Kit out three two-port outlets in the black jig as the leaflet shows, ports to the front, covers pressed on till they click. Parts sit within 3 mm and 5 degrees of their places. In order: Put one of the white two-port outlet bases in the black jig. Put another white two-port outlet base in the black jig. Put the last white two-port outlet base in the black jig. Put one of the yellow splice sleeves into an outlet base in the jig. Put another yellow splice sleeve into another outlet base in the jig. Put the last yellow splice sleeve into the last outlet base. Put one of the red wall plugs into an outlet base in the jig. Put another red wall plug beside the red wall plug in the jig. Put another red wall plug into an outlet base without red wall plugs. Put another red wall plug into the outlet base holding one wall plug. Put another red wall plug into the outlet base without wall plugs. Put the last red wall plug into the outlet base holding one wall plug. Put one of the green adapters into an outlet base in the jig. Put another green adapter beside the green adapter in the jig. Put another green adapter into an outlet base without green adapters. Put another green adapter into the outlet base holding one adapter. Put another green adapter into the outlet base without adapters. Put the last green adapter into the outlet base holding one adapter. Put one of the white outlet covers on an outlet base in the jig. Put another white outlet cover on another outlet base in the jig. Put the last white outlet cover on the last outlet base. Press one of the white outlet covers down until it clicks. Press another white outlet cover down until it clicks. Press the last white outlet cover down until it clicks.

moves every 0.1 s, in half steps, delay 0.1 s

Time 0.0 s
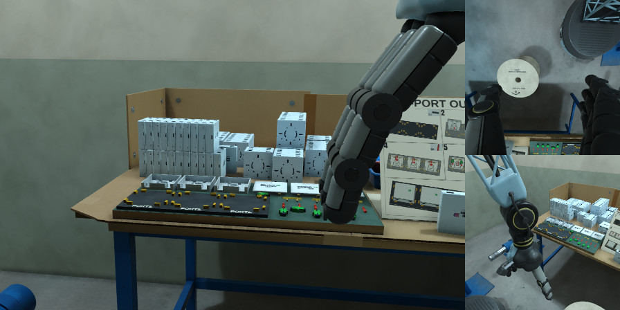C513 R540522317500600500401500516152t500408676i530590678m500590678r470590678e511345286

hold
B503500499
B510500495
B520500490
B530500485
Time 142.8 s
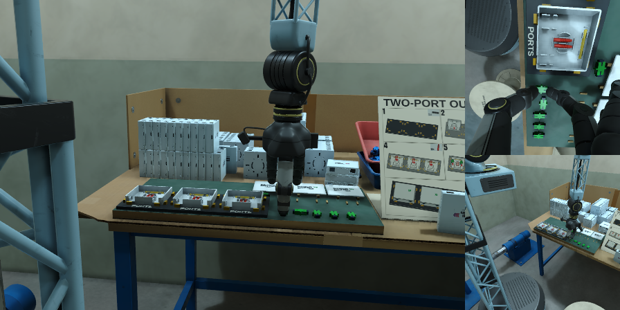C513 R527574465500600500513500599012t500481676i530624657m500517678r470624657e525389460

Rt500505500m500499500
Rt500502500
Rt500503499i500498502m500494498r500498502
Ri500495504r500494505
R500496500i500494505r500493506
R500490500r500493506
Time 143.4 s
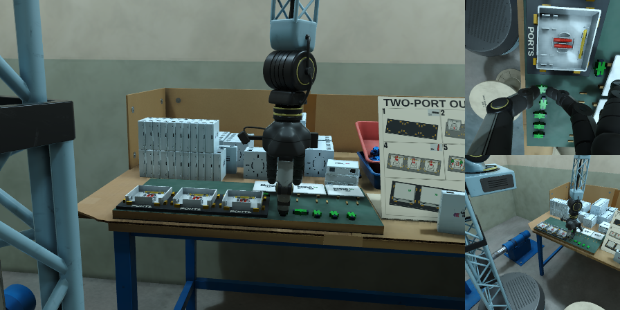C513 R527574465500600500513500599010t500483676i530623659m500516679r470623659e525389460

R500480500i500494504r500494505
R497472500
R487466502497500497500i500494504r500499501
R476466505494500495500
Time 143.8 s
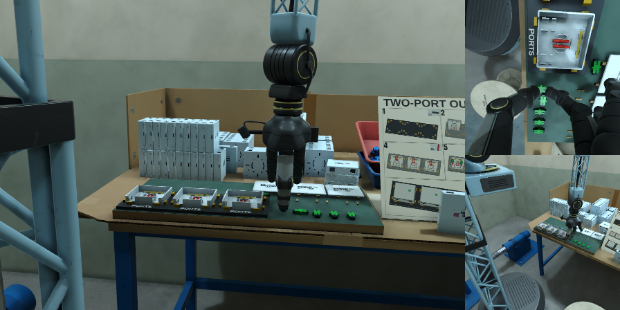C513 R527570465500600500513500599010t500482676i530615664m500516679r470615665e524385459

R459476511491498492500
R451488514490498488500r500502498
R447494513490500488500
R444496513490500488500
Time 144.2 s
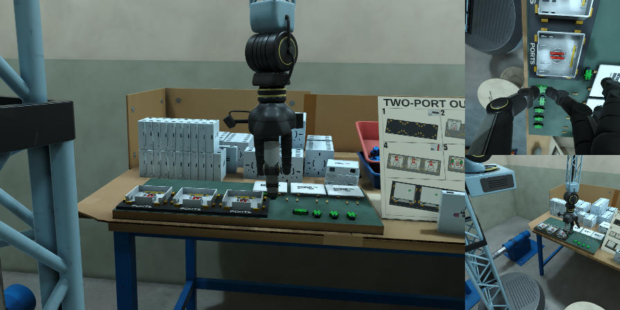C513 R520564467506600495512504599010t500482676i530612666m500516679r470616665e508380470

R444498513491498489500
R444502513491498489500
R444502513491498489500
R445504512490498488500
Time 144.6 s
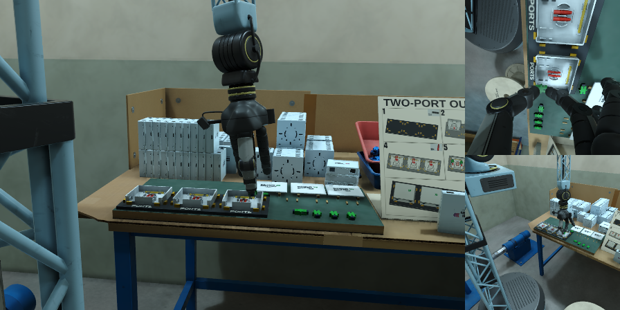C513 R509564469514598489513509599010t500482676i530612666m500516679r470613667e482381483

R449508510490500488500
R458512510491500489500
R475512506
R492510503498500496500
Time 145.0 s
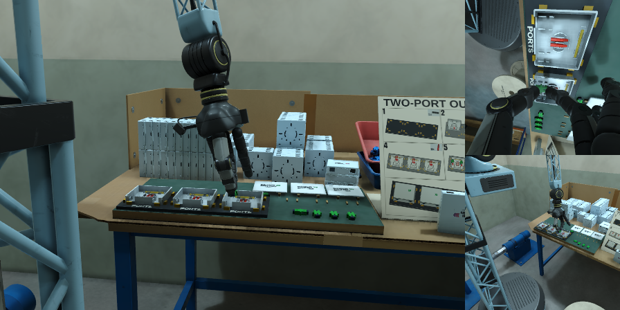C513 R498565472522596483513515598010t500482676i530612666m500516679r470613667e454387490

hold
hold
R499500501500498500500
hold
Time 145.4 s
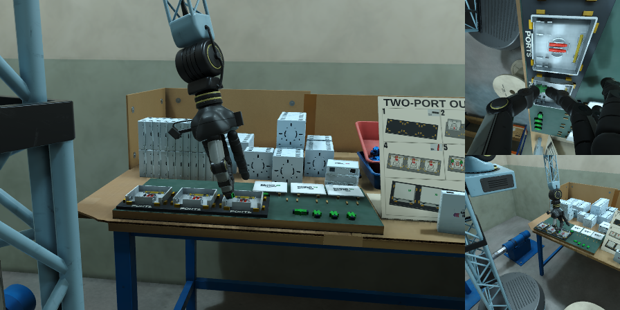C513 R497567472524596482514515598010t500482676i530612666m500516679r470613667e450389491

R500502500
R501504501
R501508501
R503508500
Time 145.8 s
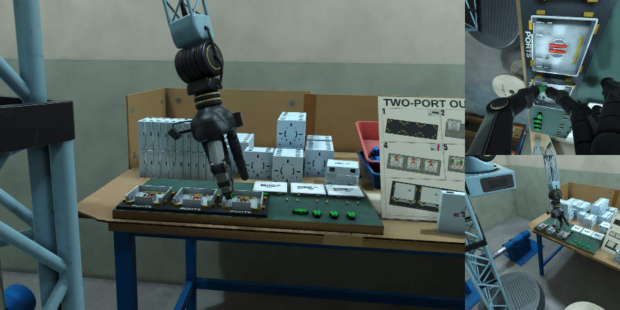C513 R497567473524595482513515598010t500482676i530612666m500516679r470613667e450390491

R501506499
R499504499
R496502502
R497502503
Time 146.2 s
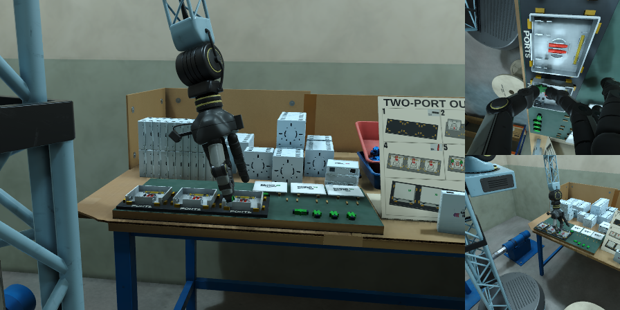C513 R497569472524596482513515598010t500482676i530612666m500516679r470613667e450391491

R500502503
R500502500500500503500
R500502497
R503502497500500506500
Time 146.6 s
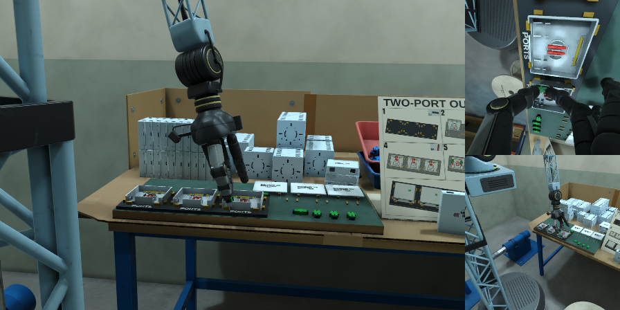C513 R497569473523596482513515598010t500482676i530612666m500516679r470613667e450391491

R504500498500502508500
R506500500502502513500
R506502500503502514500
R507502501502502516500
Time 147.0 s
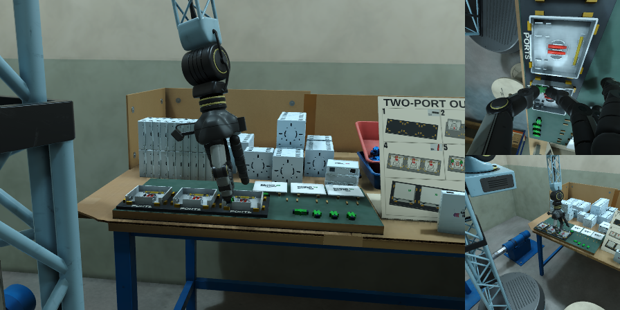C513 R497569472517597482512516598010t500482676i530612666m500516679r470613667e460389490

R507502501502504518500
R508502500503504520500e605490470
R510502498503504523500
R506502500502502516500
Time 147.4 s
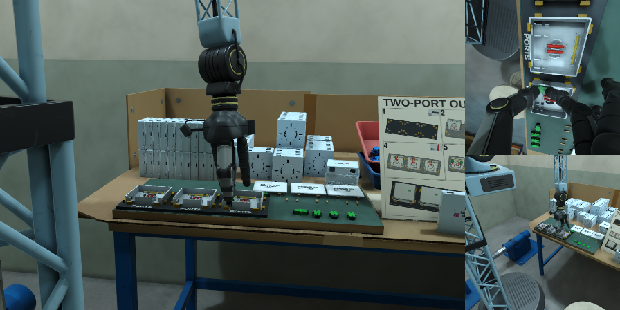C513 R498570473505599484513515598010t500482676i530612666m500516679r470613667e479387485

hold
hold
R497500500501500499500
hold
